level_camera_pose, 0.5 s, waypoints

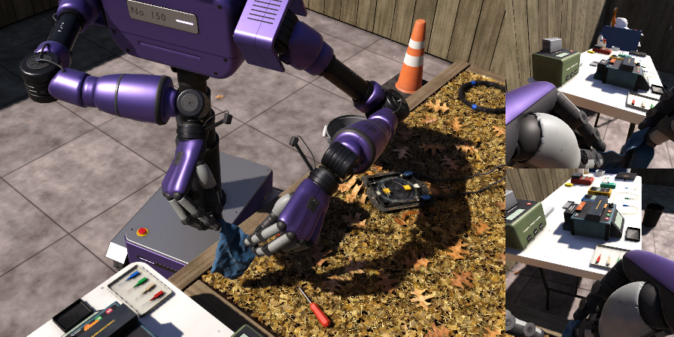R -115 1235 1273, 48 84 -24, -68 19 -70, 0, tips 27 69 219, 42 89 220, 12 89 220, -18 75 98, -39 74 89. L 3 1286 1242, -69 72 3, 12 8 99, 0, tips 27 -71 219, 42 -91 220, 11 -91 220, -18 -75 98, -39 -73 89. Camera 2066, 0 63 77, 100 0 0
R471809568548584476432519430000t500500500i500500500m500500500r500500500l500500500 L501822561431572503512508599000t500500500i500500500m500500500r500500500l500500500

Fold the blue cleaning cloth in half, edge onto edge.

R470816563545588485453509412000t502521493i497490496m499490495l501499500 L503822551455589512532504595000t502479493i497510496m499510495l501500500
